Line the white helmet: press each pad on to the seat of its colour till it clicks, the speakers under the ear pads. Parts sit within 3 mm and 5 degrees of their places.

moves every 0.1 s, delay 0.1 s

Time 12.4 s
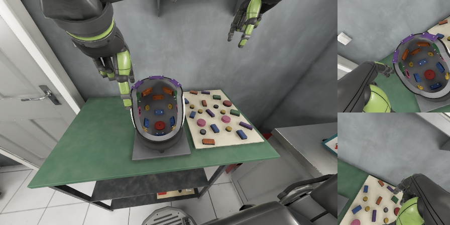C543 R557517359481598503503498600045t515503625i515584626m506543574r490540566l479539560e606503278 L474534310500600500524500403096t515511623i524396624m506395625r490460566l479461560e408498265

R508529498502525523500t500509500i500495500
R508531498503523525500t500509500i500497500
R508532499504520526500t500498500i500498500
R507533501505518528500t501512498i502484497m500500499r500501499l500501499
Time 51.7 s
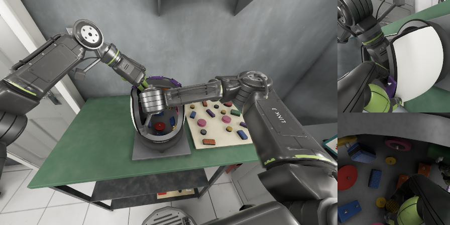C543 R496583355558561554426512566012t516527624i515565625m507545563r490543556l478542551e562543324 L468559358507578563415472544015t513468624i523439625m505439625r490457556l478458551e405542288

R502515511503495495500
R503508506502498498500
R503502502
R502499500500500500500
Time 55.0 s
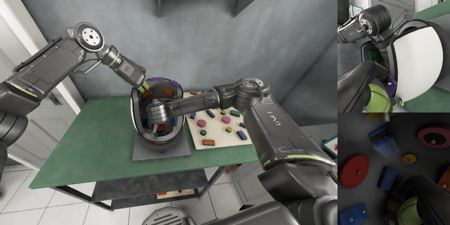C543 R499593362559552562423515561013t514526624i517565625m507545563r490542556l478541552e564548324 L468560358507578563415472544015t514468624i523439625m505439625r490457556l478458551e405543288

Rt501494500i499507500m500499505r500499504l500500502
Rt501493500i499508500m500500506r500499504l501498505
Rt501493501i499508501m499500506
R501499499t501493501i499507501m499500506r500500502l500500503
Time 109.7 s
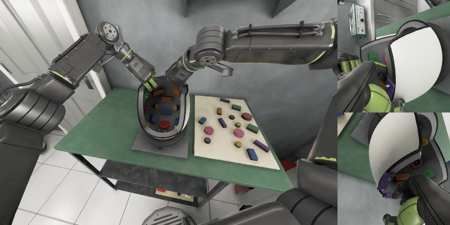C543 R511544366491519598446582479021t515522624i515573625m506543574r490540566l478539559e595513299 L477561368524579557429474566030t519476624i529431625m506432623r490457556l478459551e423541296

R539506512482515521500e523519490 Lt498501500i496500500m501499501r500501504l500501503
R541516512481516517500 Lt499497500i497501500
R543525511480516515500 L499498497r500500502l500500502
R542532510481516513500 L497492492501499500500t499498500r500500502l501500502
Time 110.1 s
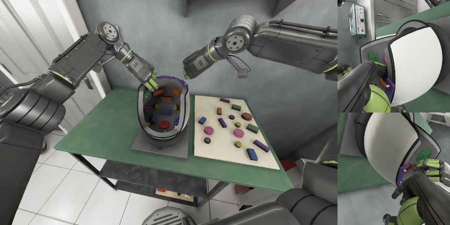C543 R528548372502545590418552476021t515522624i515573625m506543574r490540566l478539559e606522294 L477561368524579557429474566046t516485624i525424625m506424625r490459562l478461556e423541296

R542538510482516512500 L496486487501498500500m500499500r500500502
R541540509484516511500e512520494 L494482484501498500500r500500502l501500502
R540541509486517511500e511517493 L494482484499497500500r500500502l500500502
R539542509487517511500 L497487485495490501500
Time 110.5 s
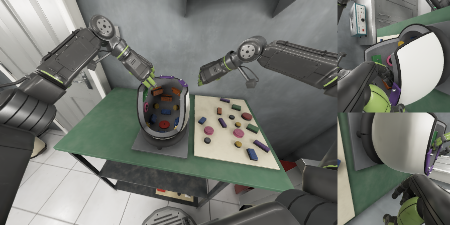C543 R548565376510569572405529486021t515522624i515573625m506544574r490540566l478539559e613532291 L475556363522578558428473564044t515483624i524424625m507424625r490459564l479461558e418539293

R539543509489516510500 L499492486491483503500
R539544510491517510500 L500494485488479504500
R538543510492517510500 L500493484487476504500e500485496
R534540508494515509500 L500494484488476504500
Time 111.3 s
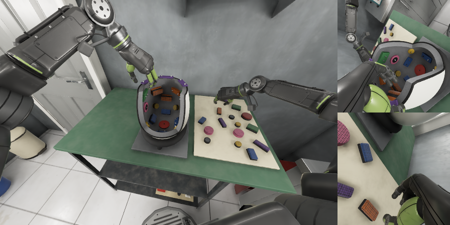C543 R579603384514588546404501528021t515522624i515573625m506543574r490540566l478539559e618545287 L473551351487593535405479523044t515483624i524424625m507423625r490459566l479461559e415530290

R503514500 L499501496497494501500
R499506499
L499499498
L499499498500500500500
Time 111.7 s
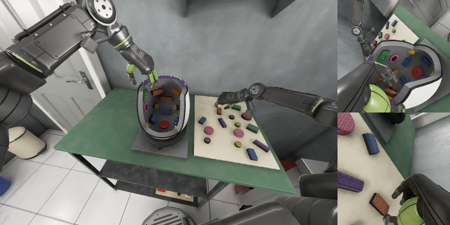C543 R582610385514589544405499533021t515522624i515573625m506543574r490540566l478539559e618547288 L473551349482594528403478513044t515483624i524424625m507423625r490459566l479461559e416529290

R499498498
hold
hold
R498498498
R497498498 L499499499
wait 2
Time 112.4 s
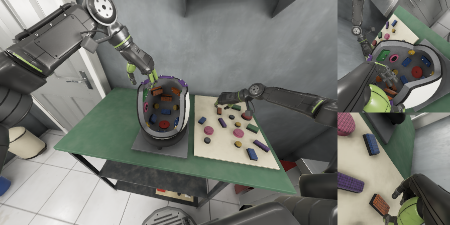C543 R581610385514589544405499532021t515522624i515573625m506543574r490540566l478539559e618547288 L473551349482594528403478513044t515483624i524424625m507423625r490459566l479461559e416529290

hold
R499505499 L501502503498500501500
R500512500 L501506506496501501500
R500513500501501500500 L500512506
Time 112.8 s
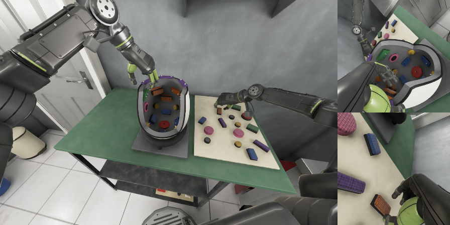C543 R581612385514588544405499532021t515522624i515573625m506544574r490540566l478539559e618548288 L474552351482595526404478514044t515483624i524424625m507423625r490459566l479461559e417529291

R500510499t500502500i500497500 L497515504
R499507498500500499500t501511498i501491499m500500499r500500499 L495515502
R499503498t500505500i500497500m500500501r500500501 L495513501
R499501498t500504500i500497500 L497510501
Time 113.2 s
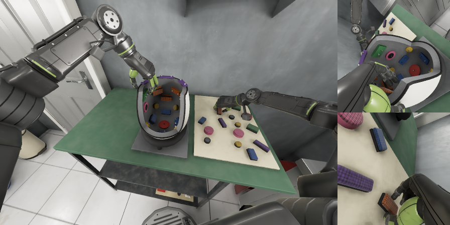C543 R581616385515588544406499533013t515527624i515568625m506543573r490540565l478539559e617549289 L472558353482595525404477515044t515483624i524424625m507423625r490459566l479461559e418532292

Rm500500501r500500501 L498507500
Rt502522493i503477493m500500498r500500498l501500499 L499504500
Rt505541480i507459480m500500497r500500497l501500497 L499502499t500495500i500505500m500505500
R499495498t507549469i510453469m500500497r500500497
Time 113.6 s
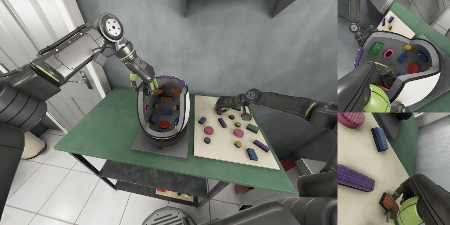C543 R582617385515588545406499533009t515530624i515565625m506543573r490540565l479539559e617549289 L472562354482595525404478515044t515483624i524424625m507423625r490459566l479461559e417535293

R498491498t506546472i509456472m500500497r500500497 Li500505500m500505500
R498486499t506543476i509456474m500500497r500500497l500500498 Lt500500501i500505500m500505500
R499484499t506537480m500500497r500500497l500500498 Lt500502500i500505500m500505500
R500488498t506537479i510450471m500500497r500500497l500501498 Li500505500m500505500
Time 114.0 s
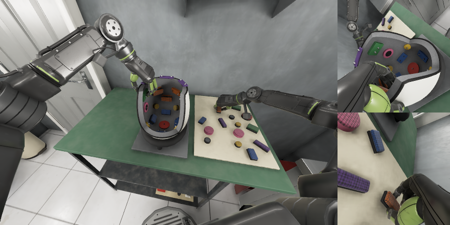C543 R581613385515588545406499533006t515535622i515569625m506543569r490540562l479539556e618549289 L472562354482595525404478515034t515480625i524431625m507430625r490459566l479461559e417535293

Rt506536480i510452473m500500497r500500497l501501498 Li500505500m500505500
R499498499t505534482i509455477m500500497l500501498 L499499499i500505500m500505500
Rt505533483m500500497r500501497l500501498 Li500506500m500505500
Rt505532484i509456478l500501498 Lt501489498i499505498m499505498
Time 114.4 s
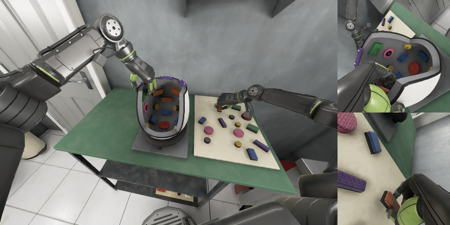C543 R582612385515588545406500533006t515535622i515569625m506543566r490540559l479541553e618548288 L472562354482595525404478515031t515482624i524436626m507435626r490459566l479461559e417535293

Rt504531485m500501498 Lt503466490i497514494m499514493r500500498l500500498
Ri508457479r500501499l500501499 Lt506449477i496523489m498522487r500500497l501500497
Rt504531485i508459480m500501499 Lt507446472i496527487m499525485
Rt503530486i507462483m500501499r499502499 Lt508446472i496529487m497527485r500500497l501499497
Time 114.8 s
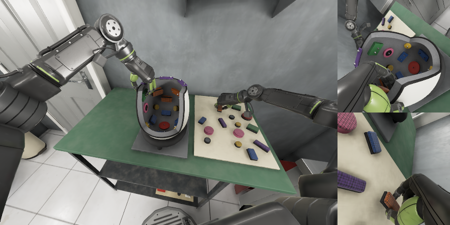C543 R582612385515588544406500533007t515533623i515567624m506544563r490541557l478542551e618548288 L472562354482595525404478515026t515478624i523437625m510437625r490459564l479461557e417535292

Rt503529487i506464484 Lr500500497
Rt503522491i505471489 L499498497500500500500t508447471l500500498
Rt502517494i503477492 Lr500500497l500500498
Rt501513496i503483495
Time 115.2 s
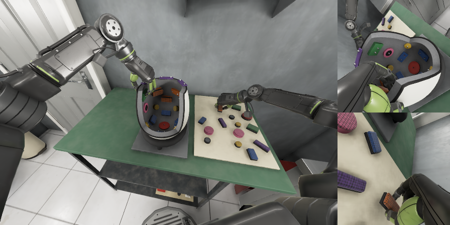C543 R582612385515588545406500533009t515531623i515566625m506545562r490543556l478542551e618548288 L472562354481595524404477515026t514478624i524437625m506437625r490460561l479460554e417535292

Rt500509498i502488497 Lr500499497l500499498
Rt501507498i502490498
Rt501509498
Rt501511497 Lr499499498l500499499
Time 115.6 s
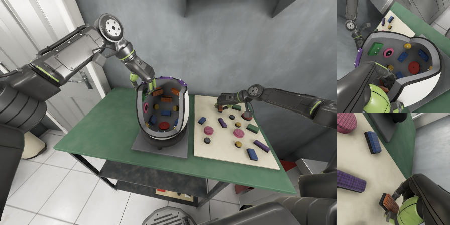C543 R582612385515588544406500533011t515529624i515565625m506545562r490543556l478542551e618548288 L472562353481595524404477515026t514478624i524437625m506437625r490459558l479460552e417535292

Ri502488497
Ri501489497
hold
hold
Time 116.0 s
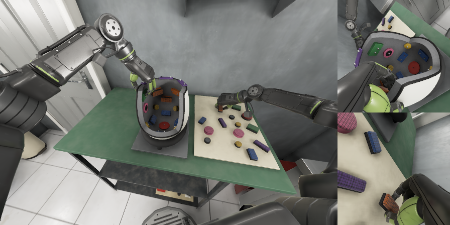C543 R582612385515588545406500533011t515529624i516565625m506545562r490543556l478542551e618548288 L472562353481595524404477515026t514478624i524437625m506437625r490458556l478459551e417535292

R497488497501498499500e500496499 L500499498501501500500
R493477495502496498500e501493498 L501500497502502500500
R485470490503490493500t501509498i502490498e501490497 L501500496503503499500
R476466485504483488500 L501501496503503499500
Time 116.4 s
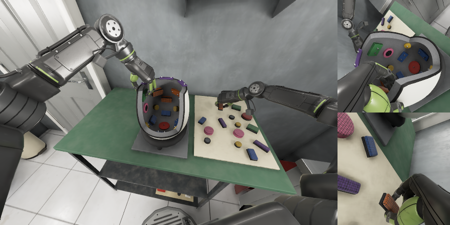C543 R580606384515587547404502528011t515529624i515565625m506545562r490543556l478542551e619547287 L472562353482595526404477516026t514478624i524437625m506437625r490458556l478459551e417535292

R469460483506479484500 L502501497503503499500
R466456481508477482500t501508498i501492497 L502502497503503499500
R464455480508477480500t501506499i500495498
R464455480509477479500t501504499i500497499m500499502r500500501l500499501e491479508
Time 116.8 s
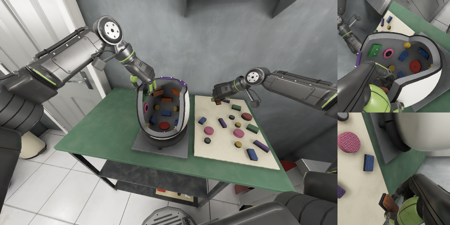C543 R567588377519577561403526498011t515529624i516565625m506545562r490543556l478542551e619542286 L472562354484594531404477518026t514479624i524438625m506438625r490458556l478459551e415536292

R464455481510479478500t500507499i500494499r500500502e487473510 L502501497
R463456481511481478500t501512497i502489497
R462456482511483478500t501515496i502485496l501500500
R462456482512485478500t501512496i502487496m500501499r500500499
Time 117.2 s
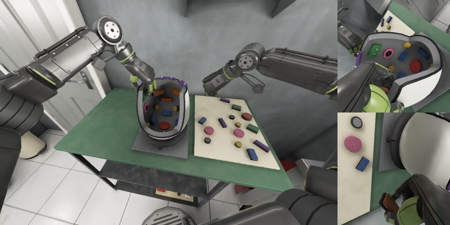C543 R551568370521558579422559478010t515529624i516566625m506544564r490543558l478541552e615531289 L473562354483594531404477518026t514479624i524438625m506438625r490458556l478459551e415536292

R461457482513486478500t501511497i501488497e473463511
R460460482513487479500t501509498i501490498l500500499e468461510
R460466484512490481500r500501499e465463509
R460472485512491483500t500508498i501491498e462467509
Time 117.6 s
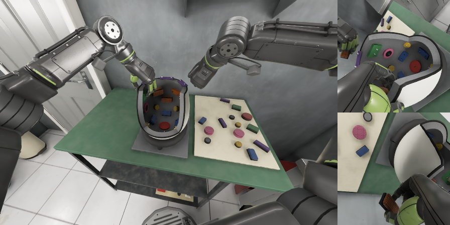C543 R534549363519535592451584479011t515529624i515565625m507545563r490543557l478541551e603516294 L473562354483594531404477518026t514479624i524438625m506438625r490458556l478459551e416536292

R458480486511492483500t500506499i501493498e458470509
R457489487510492483500t500504499i501495499m500500501r500499501l501500501e452473510
R457503489509492481500t500503499i501496499m500499503r500499502l501499502e447478511
R461514491507493479500i500497499m500499504r500498503l501499503
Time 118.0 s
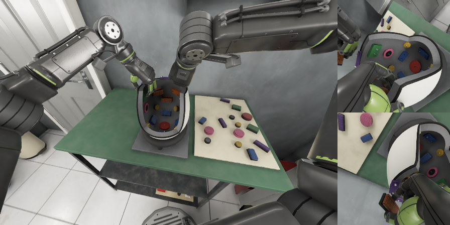C543 R515542358514514598478597489012t515528624i515565625m507545563r490543557l478541551e585502298 L473562354483594531404477518026t514479624i524438625m506438625r490458556l478459551e416536292

R471522493505494477500t500503499i500498499m500499504r500499503l500499503
R482525495503496478500t500504499i500497499m500500503r500499503l500499503
R489528498502499482500t501508499i501493499
R493531501502503487500t501512497i502487497m500500499r500500499l501501499
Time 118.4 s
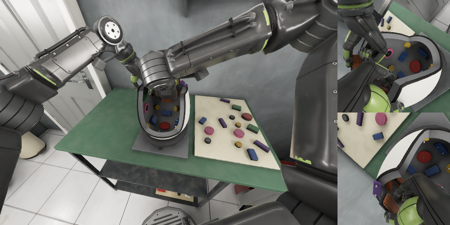C543 R503552356510504599512599495011t515528624i515566625m507544568r490541561l478540555e563498303 L473562353484594531404477518026t514479624i524438625m506438625r490458556l478459551e416536292

R495534504504508493500t502518495i503481494m500501498r500501497l501501498e464522519
R496536506506512499500t501514496i502485495m500500497e469536526
R498532508507514504500t501510497i502489497m500500497r500501497l500501498e478539525
R501525508507513507500t500507498i501493498m500500497e483532517
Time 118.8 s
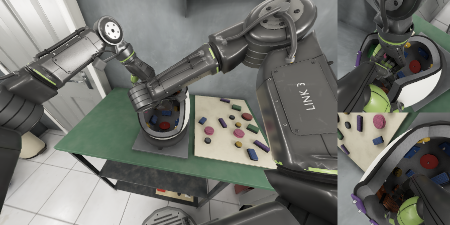C543 R501567359524496597519598499010t515529624i515565625m507544566r490542559l479541553e547507311 L473562353484594531404477518026t514479624i524438625m506438625r490458556l478459551e416536292

R504516506506509506500t500505499i501495499m500501499e491517508
R505507504503505504500t500505499i500496499m500500501e497508504
R504501502501502502500i501495499r500500501l500500501
Rm500500502l500499501
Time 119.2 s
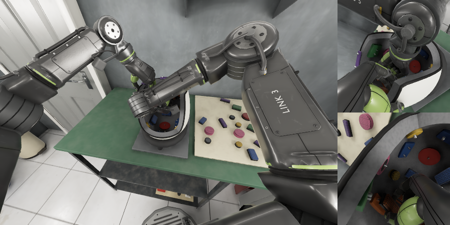C543 R503573362536492593512599504011t515528624i515566625m507544564r490543557l478541552e543515316 L473562353484594531404477518026t514479624i524438625m506438625r490458556l478459551e416536292

R501500499500500500500r500499502
hold
R501499499t501506499i500494499
R504499501
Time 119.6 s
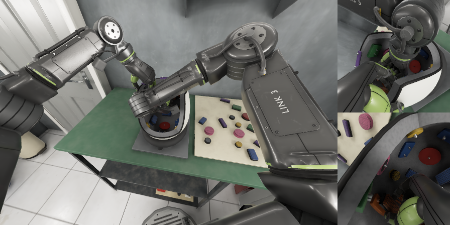C543 R503574362536492593512599504011t515528624i516566625m507544566r490542559l478540553e543516316 L473562353484594531404477518026t514479624i524438625m506438625r490458556l478459551e416536292

R507499503r500501499e508507504
R506499503t501504499i501495499e509511506
R505499502t500503499i501496499m500500501r500500501l501500501e506509505
R504498501t500502499i501497499m500499502l501500502e503504502
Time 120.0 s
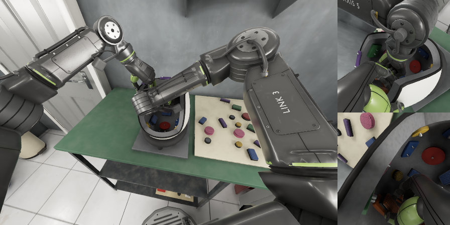C543 R505574363536492593512599504011t515529624i515566626m507544566r490542558l478540553e546518317 L473562353484594531404477518026t514479624i524438625m506438625r490458556l478459551e416536292

R503498501m500499503r500499503e502503501
R504498501t500504499l500500502 Lt508445470m499525486r500499499
R505498502t501508499i501493499
Rt501514497i501488497m500501499r500500499l500500499
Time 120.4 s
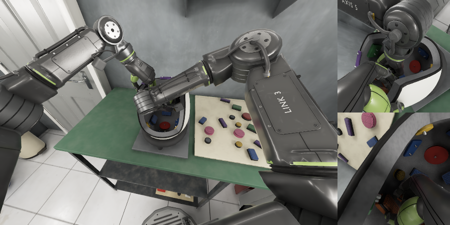C543 R506573364536492593511599504011t515528624i516566625m507543569r490541561l479540555e548518318 L473562353484594531404477518026t514479624i524438625m506438625r490458556l478459551e416536292

Rt502519494i502482494m500501498r500500497l500500498
Rt503515496i502485496m500500497
Rt503511497i502489497m500500497r500501497l500501498
Rt503513496i502487496
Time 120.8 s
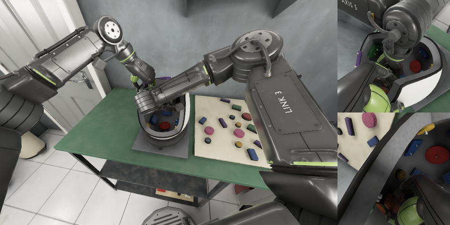C543 R506573365536492593512599504010t514530624i515565625m507544566r490541559l478540554e548518318 L473562354484594531404478518026t514479624i524438625m507438625r490457556l478459551e416536292

R502498500t504530488i505471487r499501500
R503496501t507546474i509456473r499500500
R504495501t509550469i511452468r500500499 L501501496
R505494501t509550469i510452467m500501499r500501498l500500499 L499501496
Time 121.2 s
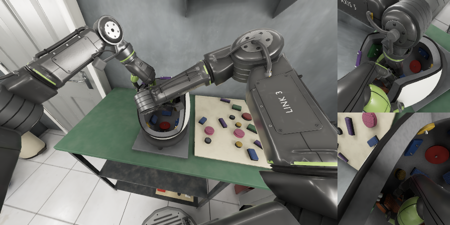C543 R506573365536492593511599504008t514531623i516565625m507544565r490542558l478541552e549518317 L473562353484594531404478518026t514479624i524438625m507438625r490457556l478459551e416536292

R507494502t509547470 L498500495e497499499
R508494503t509544473i512447466m500501499 L497500495e496499498
R510496504501501499500t510541474i513445465m500500499 L495500495e496499498
R511497505t510539476 L495499494e497501499
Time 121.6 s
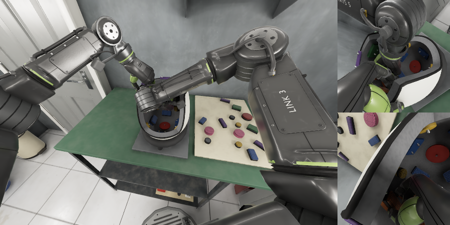C543 R507571365535493593511599504005t513538621i514571624m507545564r490543556l478541551e550517317 L473562353485594532404478518026t514478624i524437625m507437626r490457556l478459551e415536291

R511497505t510542472i512445468 Lt508447471m498527484e498501499
R511498505
hold
hold
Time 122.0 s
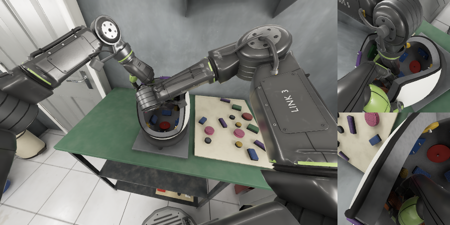C543 R507570365535492593511599504005t511539621i514572624m507545563r490543556l478541551e551517317 L472562353485594532404479518026t514477624i524436626m506436626r490457556l478459551e414535291

R505499501500501499500t508532482i508455481 L500501498
R500499498500500500500t503512496i503483497 L505502499
R500501498t500499500i500501500
R501502498t499498500 L504501498
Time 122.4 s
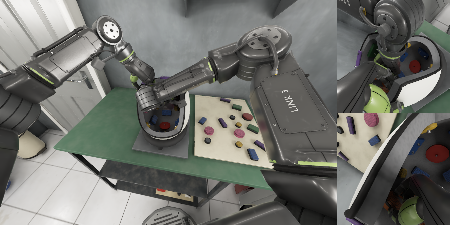C543 R507571365535493593510599504006t512537622i515572625m507545563r490543556l478541551e551517317 L473562353484594531404478518026t514479624i524438625m506437625r490457556l478459551e415535291

R501503498t499500499i499502499
R500504497
R495503493499499500500i500499500
R490503487496498499500i500496500
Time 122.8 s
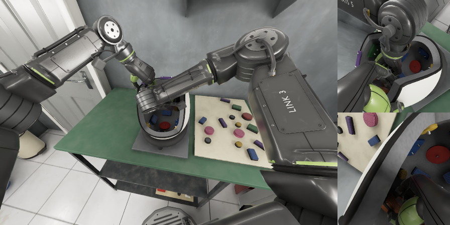C543 R507572365535492593511599504012t511532622i514574624m507545563r490543556l478541551e550518317 L473562354484594531404478518026t514479624i524438625m506437625r490457556l478459551e416535291

R490503482490494498500t500506498i501493500 Li495527487m499525485
R493503480484490498500t500496499i500499500m500499502r500499502l500500501
R496501477480485498500t502486502i500503501m500499506r500498503
R496501474477482499500t503485503i500505501m500498507r500499503l501498505
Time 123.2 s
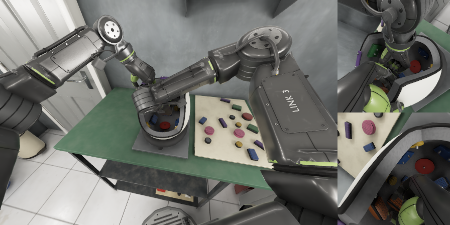C543 R502574357523509597514598488009t511533621i515570624m507544564r490542557l478541552e551517317 L473562353484594531404478518026t514479624i524438625m505437625r490457556l478459551e416535291

R497500472475481500500t503489503m499499507r500499506l501499503
R499500470474479502500m499500505r500499505e533501497 L503501497
R501499467475479506500m500501504r500500504l500500502e538504496
R504499465476480508500t501499500r500500502
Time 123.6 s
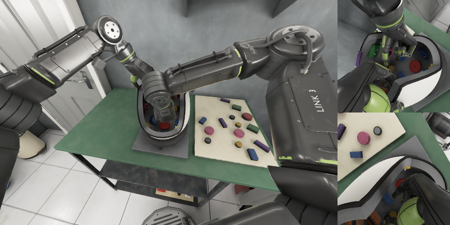C543 R500576344494545589522588458024t514520624i515574625m506543572r490541563l478540555e564516316 L473562353484594531404478518026t514479624i524438625m505438625r490457556l478459551e416535291

R508499464475480509500r500500502
R512499463475481510500l500500502
R517501464476484512500i500501500
R521503466475489514500
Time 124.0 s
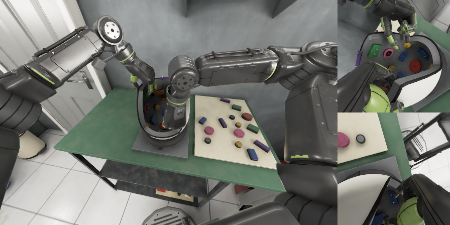C543 R502577328462569561526572435025t515519624i515574625m507544574r490541565l478540558e582523313 L473562353484594531404478518026t514479624i524438625m505438625r490457556l478459551e416535291

R525506470475496515500l501500501e545531482
R528510476476502513500e544528477
R530513485478509511500
R531516495480514508500l500499501
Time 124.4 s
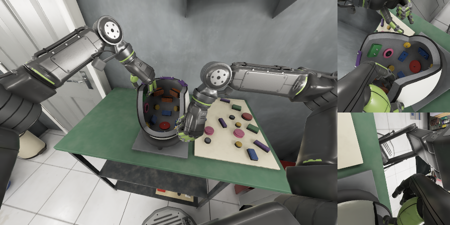C543 R513581315445576533516549414025t515519624i515575625m507544574r490541566l479540559e602535305 L473562354484594531404478518026t514479624i524438625m505438625r490457556l478459551e415535291

R535520504481520507500 L503501497500501500500
R539524510482524507500
R542528515484526507500
R543530518486527507500
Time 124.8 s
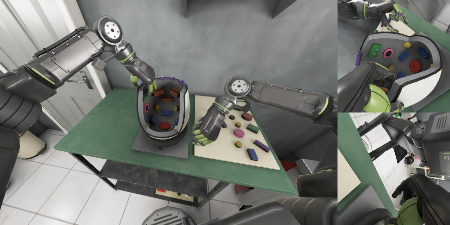C543 R529591318444578529482522404025t515519624i515575625m507544574r490541566l478539560e617547290 L473562354484594531404477518026t514479624i524438625m505438625r490457556l478459551e416535292

R540529519490526507500
R536527519493522507500
R529524516496517505500 Lt507445470m499524486
R522521512498513504500
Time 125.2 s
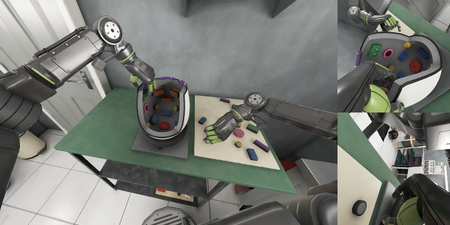C543 R546604327447577537447504415025t515519624i515575625m507544574r490541566l478539560e626552275 L473562354484594531404477518026t514479624i524438625m505438625r490457556l478459551e415535292

R511517506499507502500
R503513501500503500500
R499506499
R499501498
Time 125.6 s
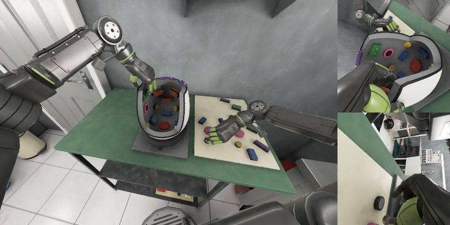C543 R550612330449576540439501421025t515519624i515575625m507544574r490541566l478539560e627553271 L473562354484594531404477518026t515479624i525438625m509438625r490457556l478459551e415535292

hold
hold
R500504498 L502501496501503500500
R499509498500500501500 L502501496502504500500
R499511498 L502501496502504499500
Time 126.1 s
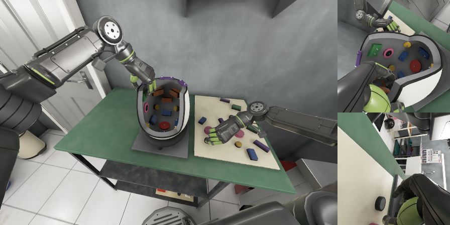C543 R550613330449576541439501421025t515519624i515575625m507544574r490541566l478539560e627553272 L473562354484593532404477518026t515479624i525438625m509438625r490457556l478459551e415535291

R499510499 L502501496502503499500
R499508499t501510499i501491499m500500499l501500499 L502502496503503499500
R500505498t500504500i500496500m499500500l501500500 L502502496503504500500
R500502498t500504500i500497500
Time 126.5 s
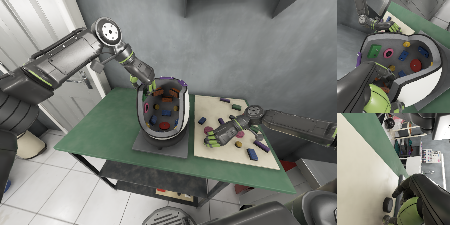C543 R550617330448575540439501421023t515521624i515574625m507544574r490541566l478539560e626554273 L473562354486592536405477520026t516479624i525438625m509438625r490457556l478459551e413536291

Rt500502501i500498501m500500501 L502501496500502500500i495526488m496523487
hold
Rt501503500i500497500
Rt501510498i501490498
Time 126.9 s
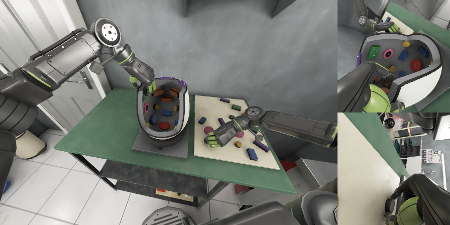C543 R550618330448575541439501421017t514525625i515570626m506544574r490541566l479539560e626554273 L472562354486592537405477521026t515479624i522438625m508438625r490457556l478459551e413536291

Rt503530489i504472489m500500497r500500498l500500498
Rt506544479i508458479r500500497
Rt506539482i507463482m500500497l501500497
Rt505533487i506469488m500500497r500500497l501501497
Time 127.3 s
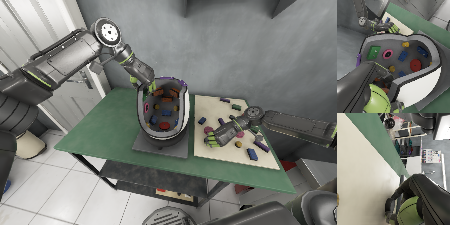C543 R550618330448575541439501421013t514528624i515567625m507544572r490541563l479539558e626554273 L472562354486592537405477521026t515479624i521438625m508438625r490457556l478459551e413536291

Rt504524492i504476492m500500497r500500497
R499496499t503518495i503482495m500500497l500500498
R499492499t502510498i502490498m500500497r500500497l500500498
R500486499t500503499i501496499m500500497l500500498
R500484499t500504499m500500497r500501497l500501498
